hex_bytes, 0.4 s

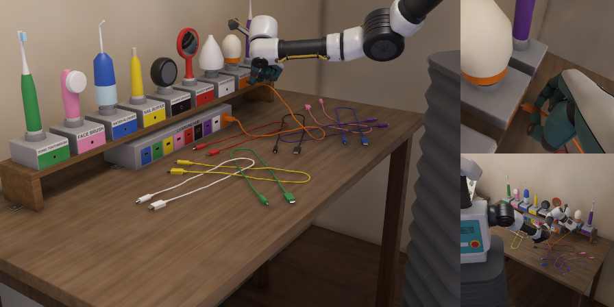R 70 438 1614, -30 94 19, 54 0 84, 1, tips 18 34 107, 19 55 108, 7 46 62, -10 44 55, -23 42 51. Base. Camera 533, 0 38 93, 100 1 0

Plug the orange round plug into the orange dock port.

8627EF80F800800800FFF8128617AF8127AD7A18008008008017FF80F800800800800800800
